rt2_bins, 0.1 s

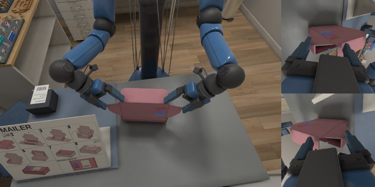R 550 -273 211, 16 57 -81, -4 -81 -58, 94. L 598 -13 211, -4 -59 -81, -24 -78 58, 94. Base. Camera 844 -177 761, -50 4 -86, 12 99 -2

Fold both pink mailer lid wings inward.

0 124 130 128 128 129 128 0 124 128 128 128 129 128 0 128 128 128
